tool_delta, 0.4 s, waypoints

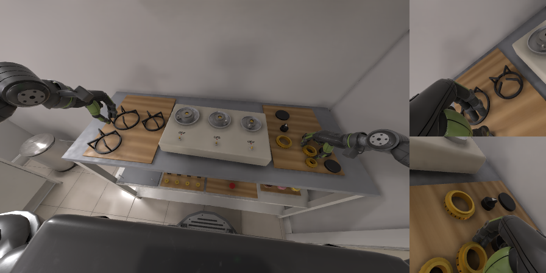R 472 524 314, -1 100 0, -41 -1 91, 54, tips 15 12 125, 24 80 126, 6 80 125, -10 40 66, -22 39 60. L -339 351 343, 0 100 0, -10 0 -100, 13, tips 15 -33 124, 24 -61 125, 6 -61 125, -10 -40 66, -21 -39 59. Base. Camera 546, 0 80 60, 100 0 0

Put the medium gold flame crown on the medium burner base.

R500499502500500500481t501519497i499492499m500492498r500500496l501500497 L500500500t500500500i500500500m500500500r500500499l501500500 B500500500
